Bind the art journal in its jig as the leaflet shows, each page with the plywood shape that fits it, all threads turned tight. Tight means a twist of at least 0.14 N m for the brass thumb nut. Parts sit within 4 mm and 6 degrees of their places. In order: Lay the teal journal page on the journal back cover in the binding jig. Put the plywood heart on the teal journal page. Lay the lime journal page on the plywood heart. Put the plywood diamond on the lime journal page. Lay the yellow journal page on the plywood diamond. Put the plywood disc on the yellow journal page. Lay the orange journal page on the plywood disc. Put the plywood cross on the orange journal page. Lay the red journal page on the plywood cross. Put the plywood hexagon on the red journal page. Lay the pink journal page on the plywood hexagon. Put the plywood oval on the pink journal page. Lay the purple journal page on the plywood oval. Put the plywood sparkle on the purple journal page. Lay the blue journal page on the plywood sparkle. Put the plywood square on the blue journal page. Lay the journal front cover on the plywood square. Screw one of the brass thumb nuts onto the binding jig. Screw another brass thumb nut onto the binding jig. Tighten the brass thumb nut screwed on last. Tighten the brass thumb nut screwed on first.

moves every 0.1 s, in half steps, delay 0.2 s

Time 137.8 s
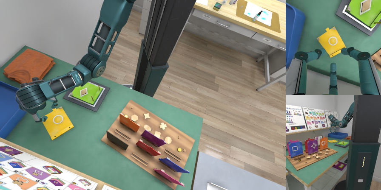C563 R410679309501600502592500460050t500467652i529517652m471517653e463642351

hold
hold
R498520501500496500500
R498546501500494500500
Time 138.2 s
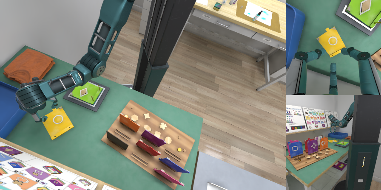C563 R410679309501600502592500460050t500467652i529517652m471517653e463642351

R498574501500492500500
R496590501498490501500
R497602503498490501500
R501598504498490501500
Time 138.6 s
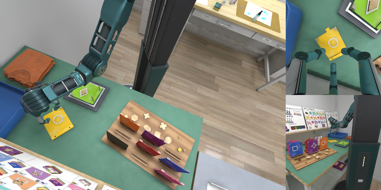C563 R409692309501600502594500466050t500467652i529517652m471517653e464644354

R503578503498492501500
R503554503
R504530501498498501500
R502514501
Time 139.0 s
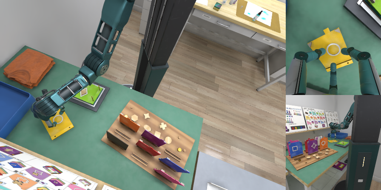C563 R410709309500600501596500471050t500467652i529517652m471517653e466646357

R500504500
hold
hold
hold
hold
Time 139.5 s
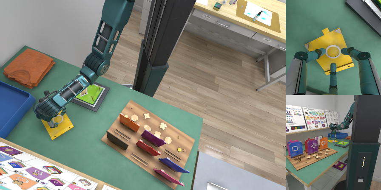C563 R410711310500600500596500471050t500467652i529517652m471517653e466647357

R500510500
R500520500
R500522500
R498518499
R498514499
R498510501500502500500
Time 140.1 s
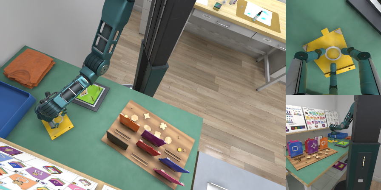C563 R410714310500600500596500471050t500467652i529517652m471517653e466646356

R489506516500512500500
R478506531500522500500
R468506543500530500500
R464506550502534501500
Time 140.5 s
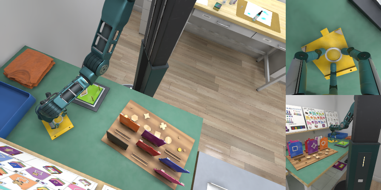C563 R409716311500600500594500466050t500467652i528516652m471517652e464646357

R464506556502536501500
R468506559502534501500
R471506560502530499500
R475506561502528499500i502501501
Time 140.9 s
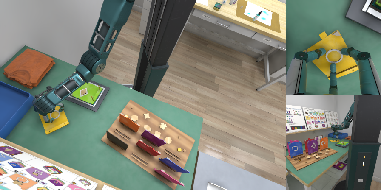C563 R402716320500600499584500446050t500467652i528516652m470517653e460645359

R479506563502524499500m502499500
R483506564502522501500
R487506565502520501500i502501501
R492506567502520499500
